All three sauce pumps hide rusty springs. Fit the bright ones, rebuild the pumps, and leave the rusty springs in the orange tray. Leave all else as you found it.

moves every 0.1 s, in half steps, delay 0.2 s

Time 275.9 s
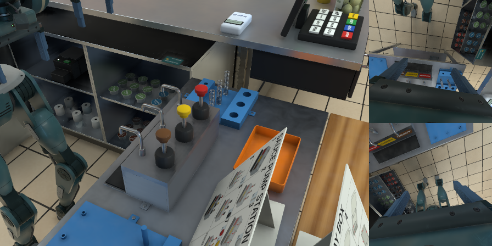C539 R404604425500600500446500416110e346561379 L432604498500600500555500584110e422544571

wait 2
L504498503
L507496507498502500500
L510496514e492502515
L516494518498504498500e487500518
L519492523496506497500e486506524
L520492527494506497500e484510530
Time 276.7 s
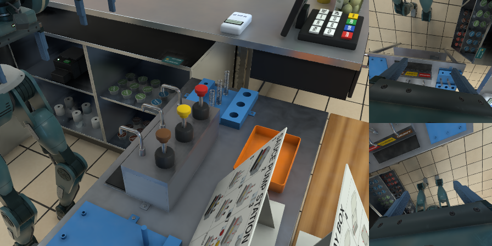C539 R404604425500600500446500416110e346561379 L435603500500600499556501583110e421545574

L524492532494506497500e481512534
L525494536494508497500e481514536
L525494540492512499500e480520540
L524496542492514499500e478524541
L522498544490516499500e478530541
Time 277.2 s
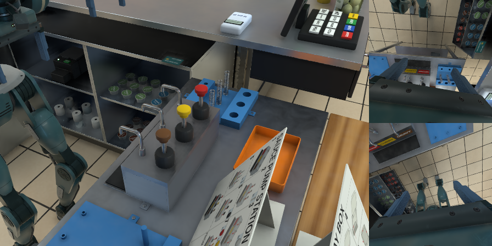C539 R404604425500600501446500416110e346561379 L440602508502600493562505578110e417548582

L522500542488518498500e480538542
L521506539488520498500e482542540
L517512537488524498500e485546536
L516516532486530498500e489552533
L513520524484532498500e494558527
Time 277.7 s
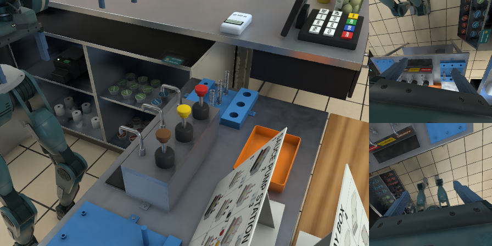C539 R404604425500600501446500416110e346561379 L446602519501598481575512565110e412558594

L510524516484536498500e499560522
L507526507482540496500e504562515
L505528497483544494500e511566508
L502530484483550492500e518566501
L502530474483552492500e526560489
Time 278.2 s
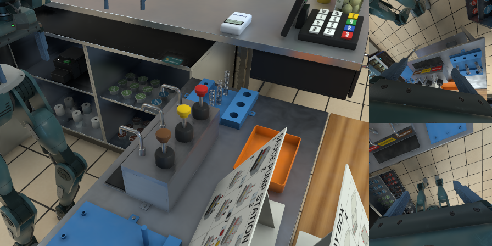C539 R404604425500600501446500416110e346561379 L449608523494594465593518532110e410574601

L499528464483556490500e531558484
Re500496502 L496526455484558488500e536550475
L493522449484560486500e539540469
L491516438483570479500e549536456
L489512436487568480500e549522452
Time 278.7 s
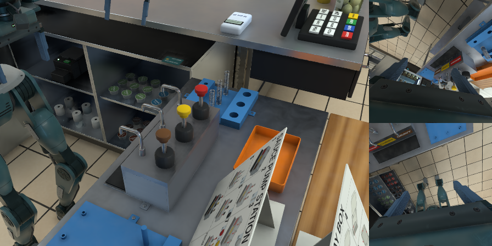C539 R404604425500600500446500416110e346561379 L449616514483588457598509480110e417590598

L486508440489564478500e545516450
L484504439491564477500e543508450
L484502441493564477500e544492444
L485498445495562475500e540482445
L485496451497560475500e533476450
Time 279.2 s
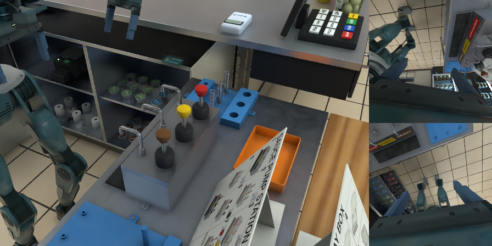C539 R404604425500600500446500416110e346561379 L445618496473589462563486424110e431597584

L484496455499560476500e532472448
Re500504500 L487496460501556476500e527466449
L491494466503552476500e521464452
L494492473505548477500e516456456
L495492477507546479500e512454459
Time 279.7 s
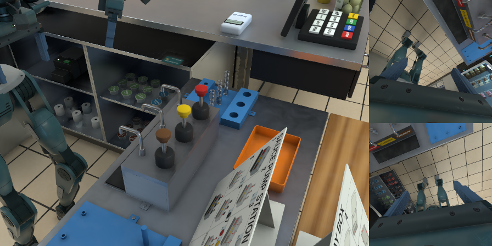C539 R404604425500600500446500416110e346561379 L441617484477595477508478403110e440590569

L497492481509540481500e509460463
L500492486509536481500e507464467
L502492488508532483500e504466474
L501494490508528485500e499464476
L503492494508522487500e499470482
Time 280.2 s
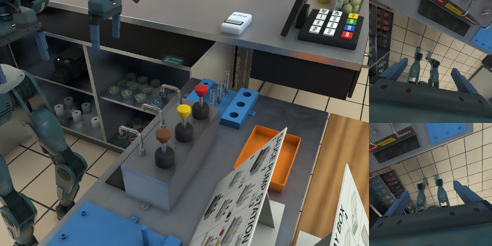C539 R404604425500600500446500416110e346561379 L440615479491599493462490408110e444577557

L505492497505518491500e498476486
L503496496505514493500e498478486
L502498498505510495500
L502498500503506496500
L500498500
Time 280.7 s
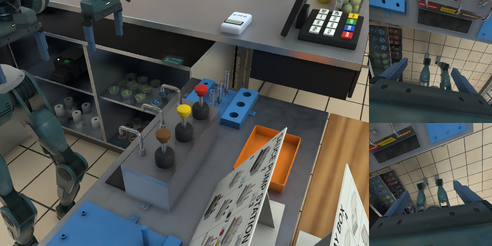C539 R404604425500600500446500416110e346561379 L441614478499600500447499415110e443570552

hold
hold
hold
B505501501
B514504503
B526508506
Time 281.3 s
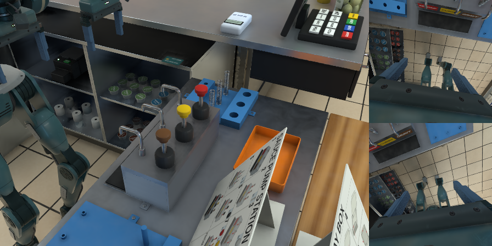C539 R404604425500600500446500416110e346561379 L441613478500600500446500416110e443570552

B538511508
B547513510
B554515512
B558517513
B560518513
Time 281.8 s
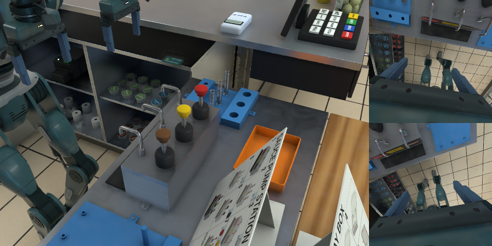C539 R425604421500600500448500414110e372561373 L461613475500600500449500414110e464570550

B559518513
B557517513
B551515511
B544512510
B535510508
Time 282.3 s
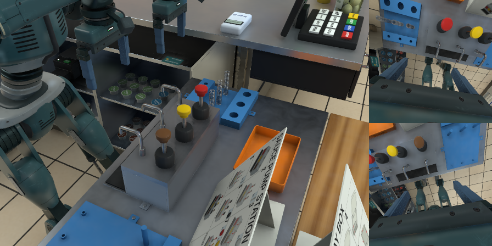C539 R462604417500600500453500412110e411561366 L495613473500600500453500412110e493570547

B525507505
B513504503
hold
hold
hold
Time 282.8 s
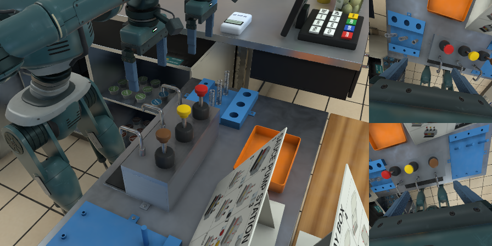C539 R478604416500600500455500411110e425561364 L510614472500600500455500411110e504570547

hold
hold
hold
hold
R500504498500516500460 L501508490500500500460
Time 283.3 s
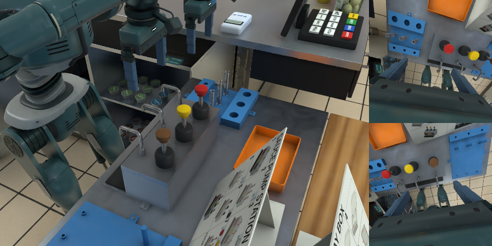C539 R477604416500600500455500411110e425561364 L509613473500600500455500411110e504570547

R503508496500536500460 L505518477500500500460
R505512493500562500461 L508530459500500500460
R507516491500584500500 L510540443500500500460
R508520489500598498500e492488501 L510542441500500500460
R508522489500604498500e490484501 L509536449500500500460
